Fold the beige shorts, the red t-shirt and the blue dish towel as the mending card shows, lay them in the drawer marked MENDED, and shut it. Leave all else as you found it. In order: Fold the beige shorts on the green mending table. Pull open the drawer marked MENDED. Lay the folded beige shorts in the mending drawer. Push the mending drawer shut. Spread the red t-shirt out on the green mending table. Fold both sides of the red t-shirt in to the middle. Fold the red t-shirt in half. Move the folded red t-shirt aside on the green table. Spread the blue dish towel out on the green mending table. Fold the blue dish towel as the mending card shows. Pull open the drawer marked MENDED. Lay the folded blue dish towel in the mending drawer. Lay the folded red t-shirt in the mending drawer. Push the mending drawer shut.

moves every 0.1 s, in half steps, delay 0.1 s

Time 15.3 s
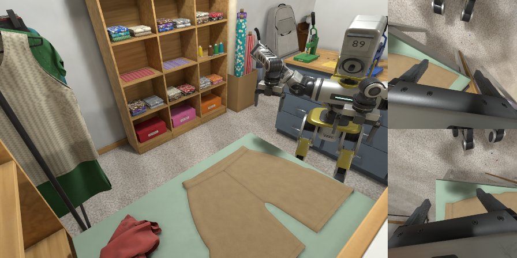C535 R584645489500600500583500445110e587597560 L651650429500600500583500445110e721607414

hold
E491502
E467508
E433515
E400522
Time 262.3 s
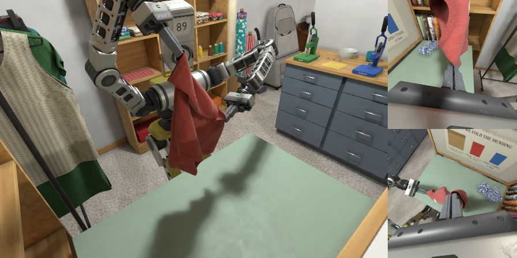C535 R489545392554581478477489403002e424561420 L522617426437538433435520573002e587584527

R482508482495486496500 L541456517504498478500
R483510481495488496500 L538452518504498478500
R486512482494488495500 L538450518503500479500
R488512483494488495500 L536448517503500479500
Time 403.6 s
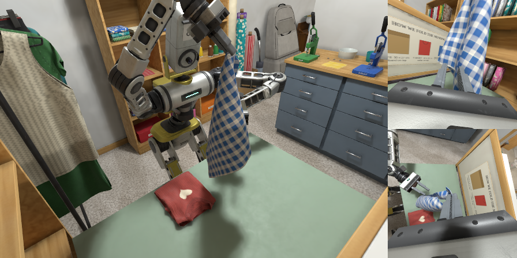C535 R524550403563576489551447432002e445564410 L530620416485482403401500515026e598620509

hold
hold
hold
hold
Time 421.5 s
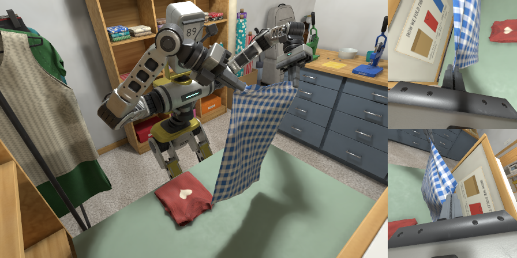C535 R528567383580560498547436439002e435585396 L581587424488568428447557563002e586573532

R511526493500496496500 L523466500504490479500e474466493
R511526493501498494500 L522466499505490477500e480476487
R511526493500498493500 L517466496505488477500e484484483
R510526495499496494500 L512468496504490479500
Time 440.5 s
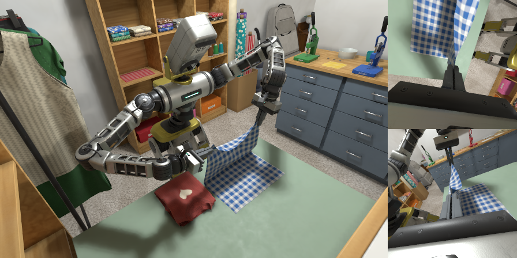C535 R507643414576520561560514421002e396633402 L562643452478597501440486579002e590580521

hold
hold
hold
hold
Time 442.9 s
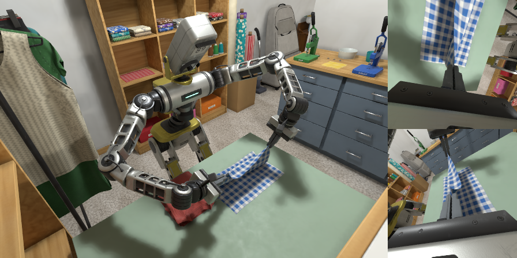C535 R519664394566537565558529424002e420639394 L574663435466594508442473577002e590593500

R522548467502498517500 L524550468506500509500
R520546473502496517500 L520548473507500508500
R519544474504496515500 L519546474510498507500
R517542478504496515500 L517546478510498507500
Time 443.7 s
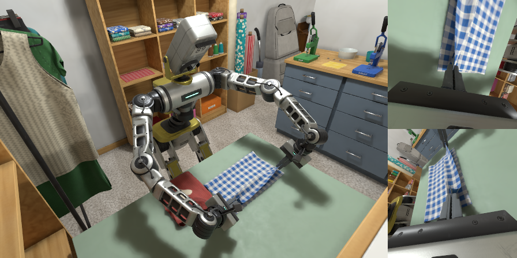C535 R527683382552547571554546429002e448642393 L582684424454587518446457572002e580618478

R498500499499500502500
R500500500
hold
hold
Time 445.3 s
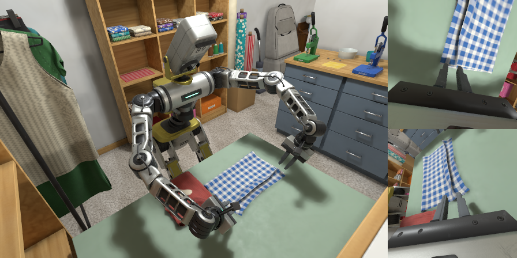C535 R522679375548561563556533425021e444635391 L586679423466594503440476577021e588606490

R500476503478496503500 L502478504490470477500e518458549
R502474504476496502503 L502480504490470477500e516470545
R504472505476496502500 L499478504490472477500e510466540
R502470507476498502500 L497478508490470477500e507468538
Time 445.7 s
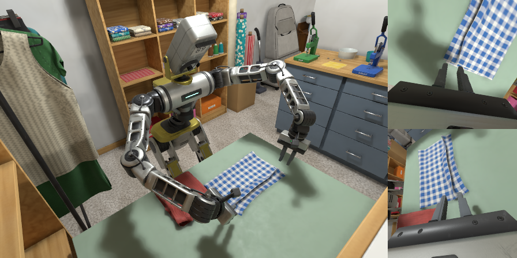C535 R522674375545572553558521422025e439630389 L587674424483598489423493563024e591598499

R504468511476498502500 L496478509490470477500e506474535
R506470512479496502500 L496480509488472479503e504478528
R506478509487496500500 L496486505492482487500
hold
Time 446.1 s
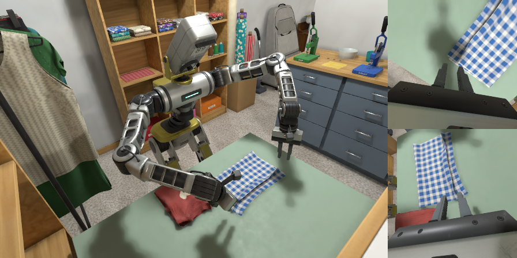C535 R523668377543580542560510420025e436626389 L586670425500598480413510548027e592594504

hold
hold
hold
hold
hold
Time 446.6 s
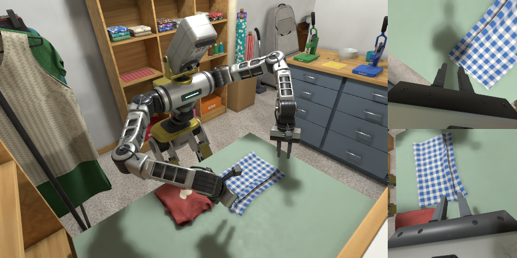C535 R523667378543580541560509421025e436625389 L586670426503598480412512545027e592593505

R515498506495512504500 L490500513499514494500
R530496513491524506503 L481498526498528489500
R537496518488528506500 L477496530500534487500
R534498518488528506500 L478498529501534486500e506498522
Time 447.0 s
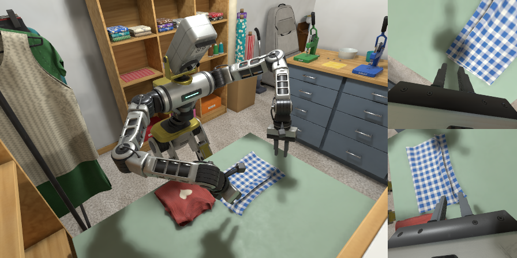C535 R528667380545584531549506413028e436624389 L583669430505597478421518559027e593591508

R534498518488528506500 L478500526501534486500e509506522
R534496518488528506500 L480500527500532487500e508504523
R536496519486528505500 L480500527500532487500e504498521
R536498519486528505500 L478500526499534484500
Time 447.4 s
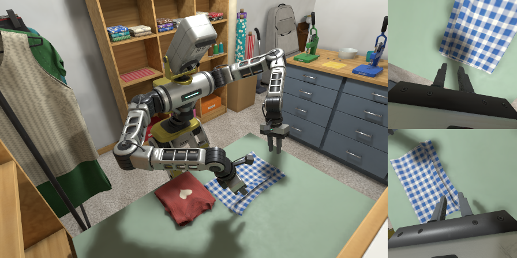C535 R534666383546588516532500405028e438621388 L579669435509597476437524574027e594592512

R536498522488528506500 L479498524499534484500
R534498521488528506500 L480498523500532487503
R536500522488530506500 L482500521500532487500
R535500524489530504500e547472508 L482502521501534486500
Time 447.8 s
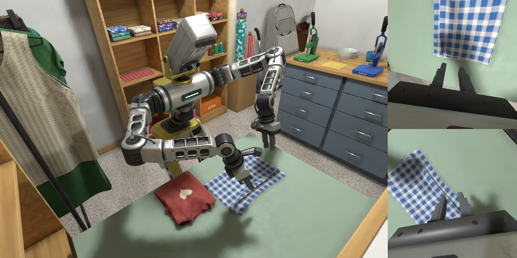C535 R542666388543590498512492401028e445617389 L574669440513595473461530587030e594591516

R535500524489528504500e554474511 L483500520501534486500e505504516
R535498524488528506503 L483500520500532487500e508516519
R535500526488528506500 L484502518500532487500
R537500528489528504500 L485500516501534486500
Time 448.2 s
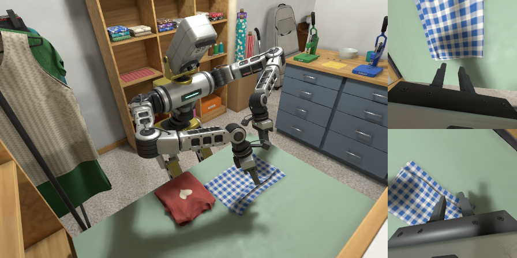C535 R550666393537591481492483402031e456612391 L571669444516594469486533593030e595592519

R535502526494528501500 L485500516502534484500
R536504529502528497500 L485502516504532485500
R536506529505528494500 L484504515505532484500
R537508530505528494500 L485508514506532482500
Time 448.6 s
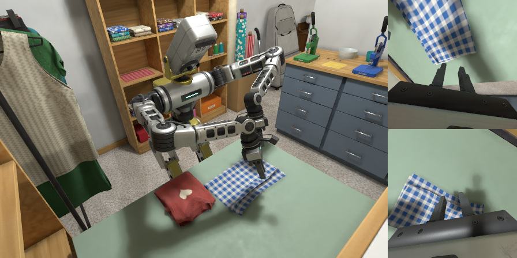C535 R558666400533590472469482407031e471611397 L567669448519592466517531593030e595591521

R537512530505528494500 L485510514506532482500e502504491
R536514532503528492500 L486512512506534485500e505514496
R536516532502528494500 L484512511505534484500e503512492
R536518535504528495500 L486514509505532484500
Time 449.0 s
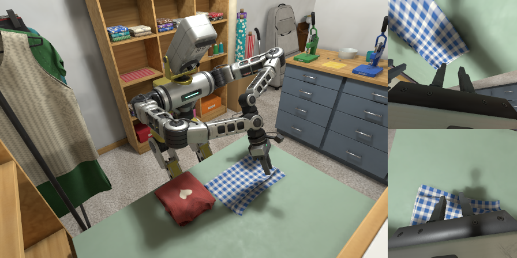C535 R565669406531590468452486413031e478612401 L564671450522591465540525588030e596593520

R536518535505526494500 L486514509505532484500
R536520535503526492500 L486516509506532482503
R538522536503528492500 L486518509506534482500e502510487
R540522537505528494500 L487518508505534484500e506522492
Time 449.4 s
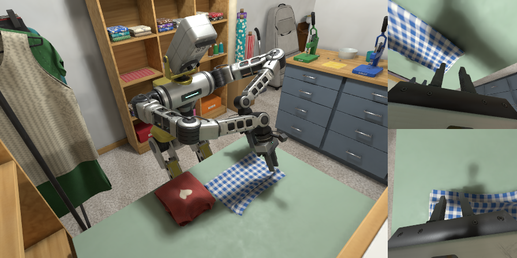C535 R573673413528589465435490425031e488615409 L561674452525589462563515576033e595593517

R540522537505528494500 L488518506505532484500e504518488
R535522536503524492500 L489518504505530484500
R520514523501516496500 L493512502503518490500
R507504508
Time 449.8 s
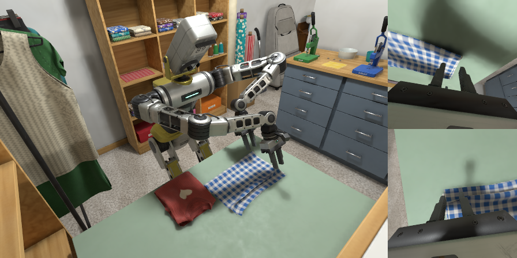C535 R581678421525589462421496439031e499620421 L559678453527587459580504560033e596597513

hold
hold
R508516499501498498500 L505514496500500500497e504520498
R516530499501498498497 L510528490501500498500e511538498
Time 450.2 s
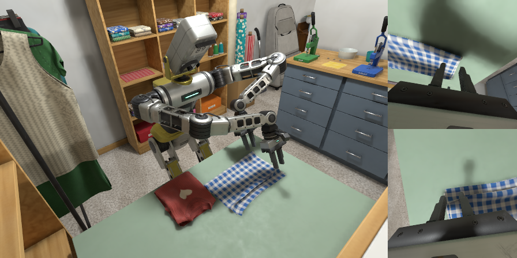C535 R582679421525589462421496439031e499621422 L559679453527587459580503560030e596598513

R516536499 L513532490
R511532498501500498500 L510528490501500498500
R507528498 L505526494
R505526496 L504526495
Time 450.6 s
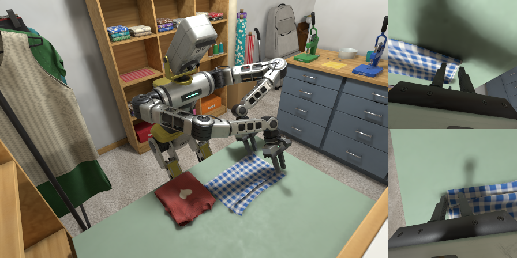C535 R584686421526589463421497439028e501625425 L561686451528588460580502560030e597604511

R504524495 L504524498500500500497
R502520497 L502522497500500500497
R501512498
R500506500
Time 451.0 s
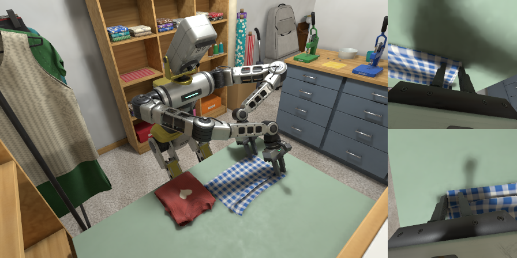C535 R585689420526589463421497439028e501627426 L561689451528587460580502560030e597606510

L500508500
hold
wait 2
R498506499502500501494 L498508499502500501495
R497506498502500501490 L498508499502500501490
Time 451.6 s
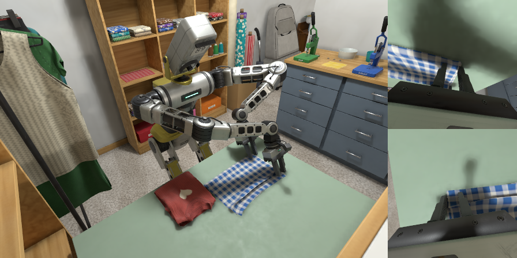C535 R585689420526589462421497439024e501627426 L561689450528587460580501560023e597606509

R497506498 L497508498
R495506496500500500493 L497508498500500503495
L495508496
R495506496502500501497 L494508498500500503495
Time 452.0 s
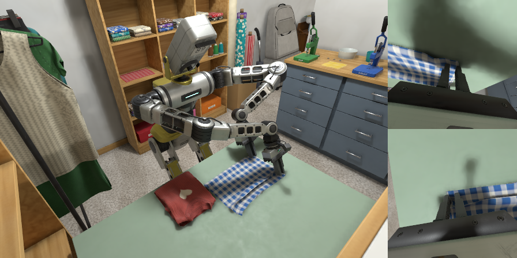C535 R584689420527589462421498439013e501627425 L561689450528587460580501560014e597607508

R494506495
R495506494502500501497 L496506499502500501497
R494506495 L494506498
R494506495 L495506496502500501495
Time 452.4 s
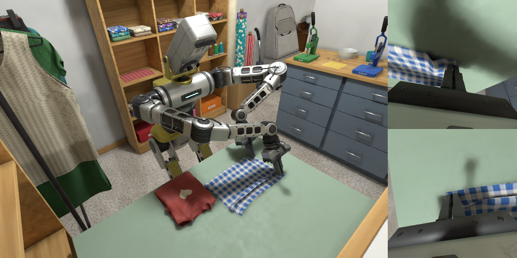C535 R584689419527589463421498438006e500627424 L560689449528587460580501560003e597607508

L497506498
R496506495 L497506498
hold
R495506496
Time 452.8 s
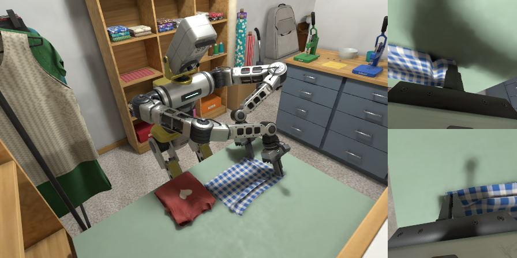C535 R583689419527589463421498438006e500627423 L559689449528587460580501560000e596607507

hold
hold
R498504499
R498500499 L510506507
R499496502 L518506516501500498500e511510528
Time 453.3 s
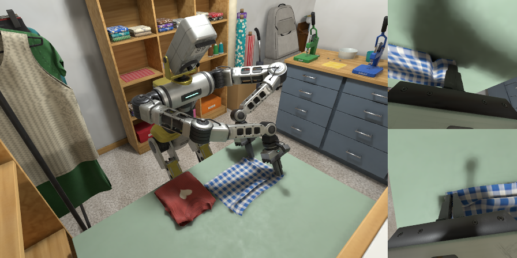C535 R583689419527589463421498438005e499627423 L559689449528587460580501560000e596607507

R500492503500500500495 L521506518501498498500e510516530
R502490504 L518506516503498500500e508514526
R500490503 L513506510e506510519
R500488503 L508502506504500498510e502506507
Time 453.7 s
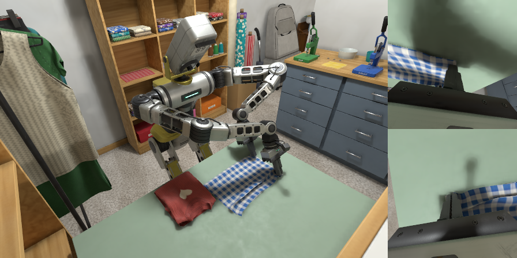C535 R583688419526589463421498439002e499626423 L563689452529587461580501560000e598608512

R500488503 L502492504504500498509e498496499
R500490503 L498482503501498498511e498488499
R500494503 L494484498
L491492496500500500513
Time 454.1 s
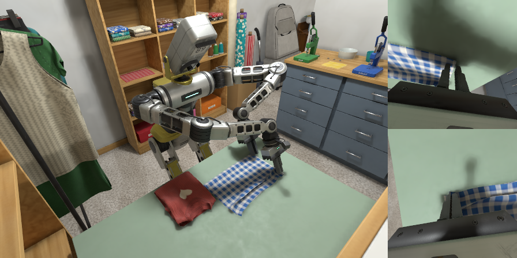C535 R583685420526589463421498438002e499624422 L563687453530587462579499561021e598608513

L490498493
L489500492500500500513
L487500490
L486500489
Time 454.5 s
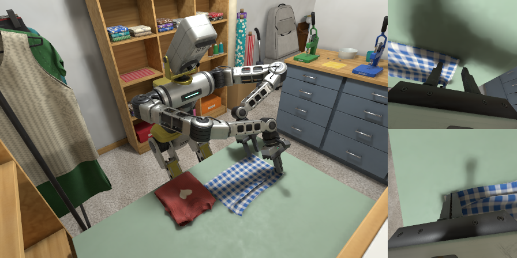C535 R583685420526589463421498439002e499624423 L561687451530588462580499561047e597607509

L490500493
hold
hold
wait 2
R511508506
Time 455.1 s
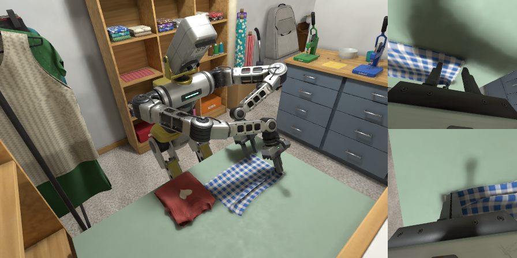C535 R583685420526589463421498438002e499624423 L559686450530588462579499561047e597608507

R520514513501502498500
R520514513502502497500
R514508508502502497510
R508504503501502498507
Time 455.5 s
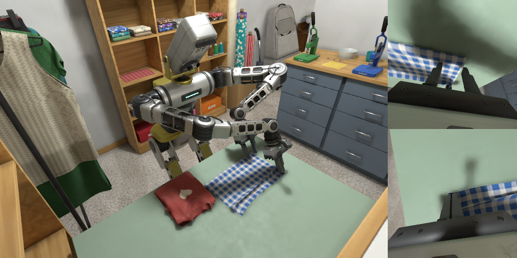C535 R586688422527589464420499439002e502626427 L559686450530588462580499561047e597608508

R502502501500500500510
R497498498
R494496495500500500510
R494490495
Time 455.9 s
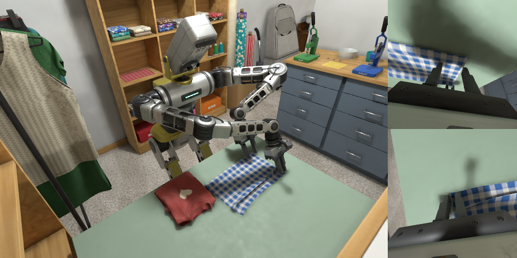C535 R587688422527589464420500439014e502626428 L559686450530588462580499561047e597608508

R494486495500500500510
R495482496
R494484495500500500507
R492492494
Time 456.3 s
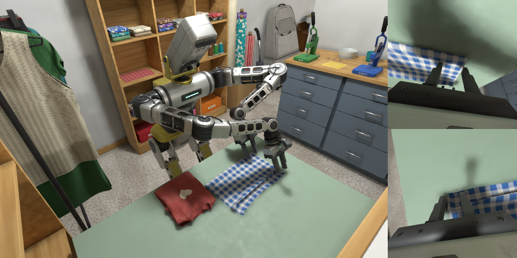C535 R585685421527589464420500440034e501625425 L559686450530588462580499561047e597608508

R489500492500500500507
R489508492
R489512492
R492510497
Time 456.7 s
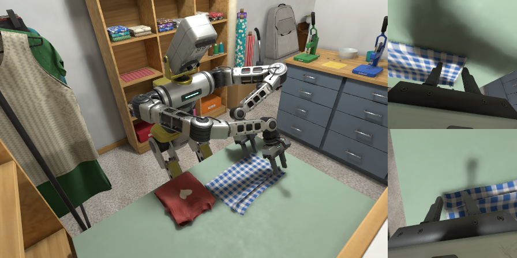C535 R583685419527589464420500440048e499624422 L559686450530588462580499561047e597608508

R497504498
hold
hold
R498506499 L498506499
R500512497 L500510497499500502500
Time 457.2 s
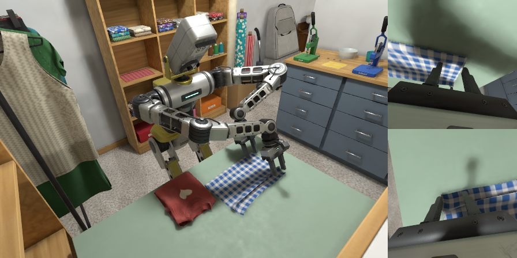C535 R582686419527589464420500440048e498625421 L559687450530588462580499561047e597608507

R501516496 L500512497
R500514497 L500512497
R498514496 L498512496
R498514496 L498510496
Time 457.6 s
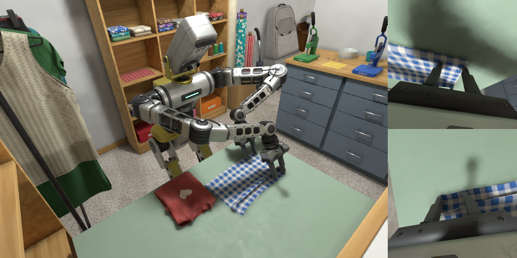C535 R582689418527589464420500439048e498626421 L559689449529588462579500561047e597610506

L498508499
L500508500500500503497
R500508497 L500508500500502503490
hold
